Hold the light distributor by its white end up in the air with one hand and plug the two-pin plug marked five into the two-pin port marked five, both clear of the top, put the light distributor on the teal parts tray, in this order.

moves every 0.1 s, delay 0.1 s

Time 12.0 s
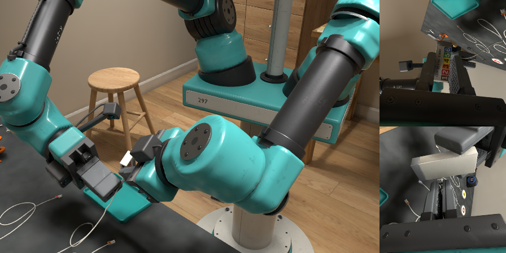C531 R470601366575533442505411456005 L480593371439553558455538419024

R501498503500499500500
R502498503
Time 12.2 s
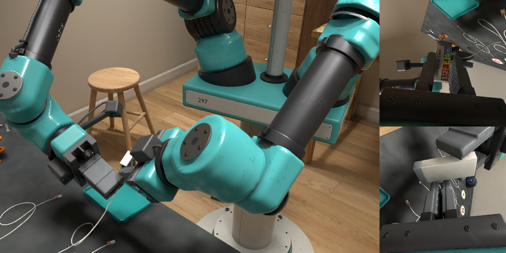C531 R471600367574533442506411456005 L480593371439553558455538419024

R502499504
R502498504501500500500
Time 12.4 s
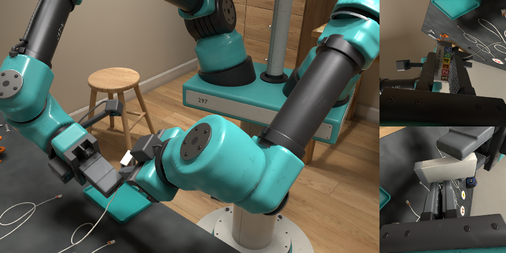C531 R471600368575533443506411456005 L480593371439553559455538419024

R502498504501500499500
R503498504
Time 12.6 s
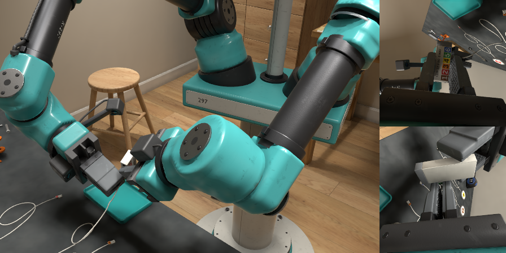C531 R471600368574534442506411455005 L480593371439553559455538420024

R503498504
hold
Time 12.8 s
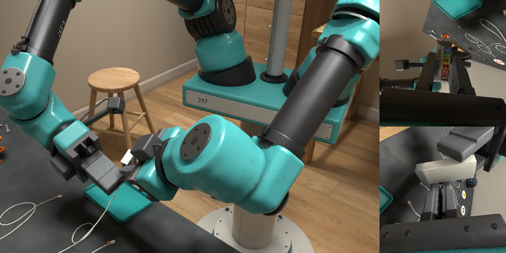C531 R471600369574534442505411455005 L480593372439553560454538420024

R503498504
R503498504
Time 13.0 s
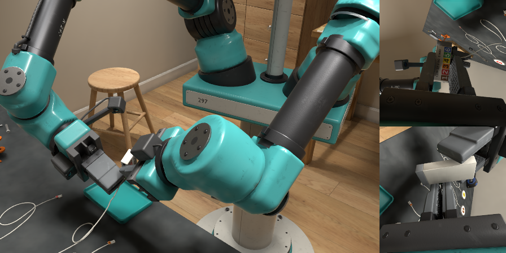C531 R471599369574534442505411455005 L480593372439553560454538420024

hold
R502498503
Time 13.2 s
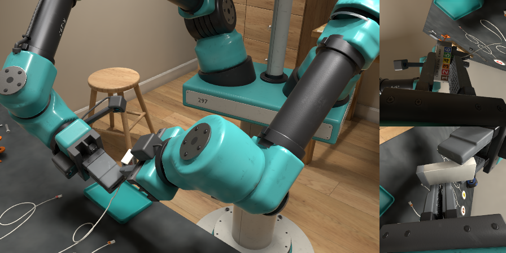C531 R472599369574534442505411455005 L480593372440553560454539420024

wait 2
R501499500
R500500498
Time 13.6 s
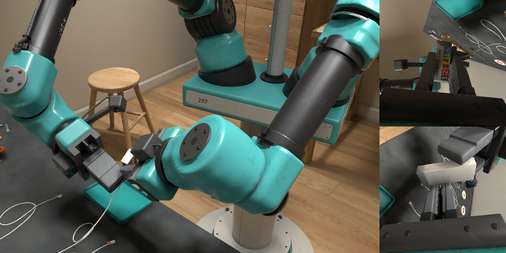C531 R472599369574534442505411455005 L480593372440552560454539420024

R499501497
R499501497
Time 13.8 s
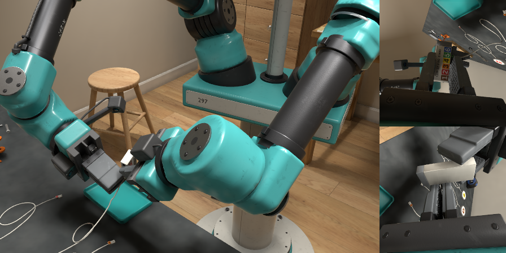C531 R472600369575533443505411455005 L480593371439553559455538419024

hold
hold
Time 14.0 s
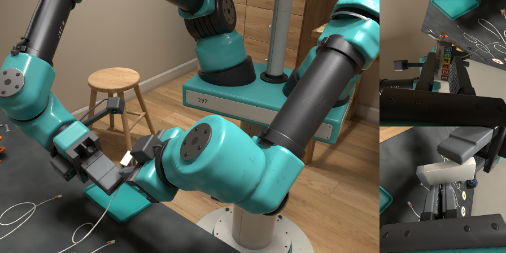C531 R471600368575533443505411455005 L480593371439553558455538419024

hold
R500500500500500500510
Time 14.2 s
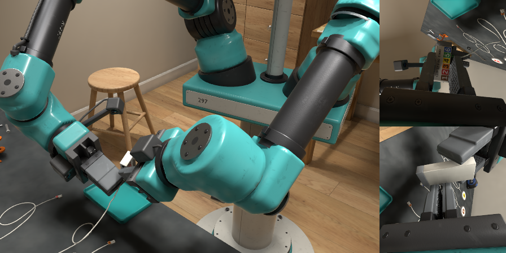C531 R471600368575533443505411455005 L480593371438553558456537419024

R500500500500500500508
hold
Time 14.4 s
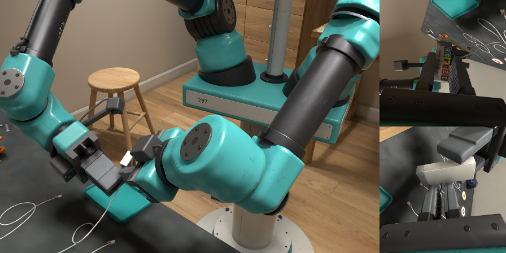C531 R471600368575533443505411455013 L480593371439553558455538419024

hold
R495499502
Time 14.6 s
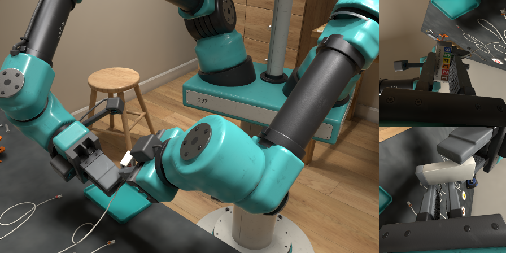C531 R471600368575533443505411455013 L480593371439553558455538419024

R485496505
R474491509500500500517
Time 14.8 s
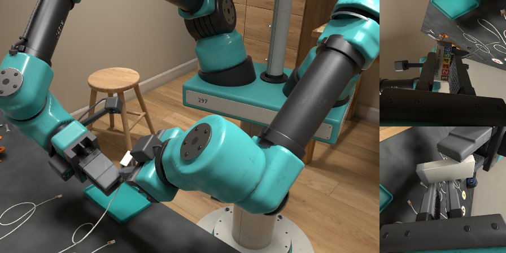C531 R470599369575533443505411455013 L480593371439553558455538419024

R466484514
R463478518 L500501501497501501500
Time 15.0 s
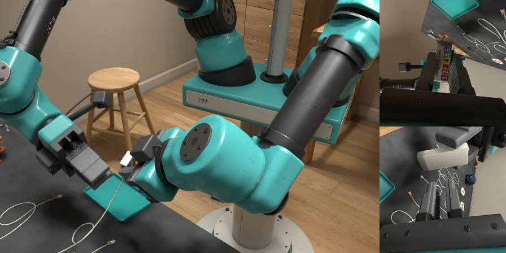C531 R461596372575533443505411455023 L480594371439553558455538419024

R466474520 L499504503492502502500
R473476518 L497506504485503503500
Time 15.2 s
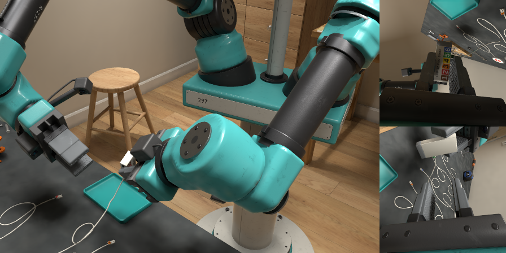C531 R455592375575533443505411455030 L480594371439554557454534418024

R479481514 L496507506479504505500
R487489508 L496508508474506505500
